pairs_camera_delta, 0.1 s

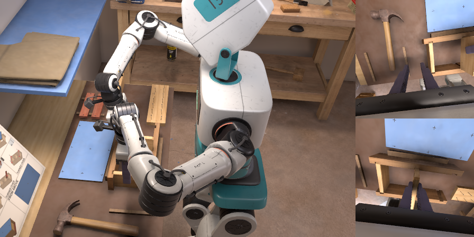R -179 75 1421, 20 74 64, 4 -66 75, 14. L -161 181 1253, -6 75 66, 5 -66 75, 36. Base. Camera 1974, 6 -75 -66

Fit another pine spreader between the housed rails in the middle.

R: position x=-1 y=+16 z=+15 grip=-13 | L: position x=+0 y=+0 z=+0 rotation rx=+0.1 ry=-0.1 rz=+0.1 | base forward=+0 left=+0 turn_left=+0.0
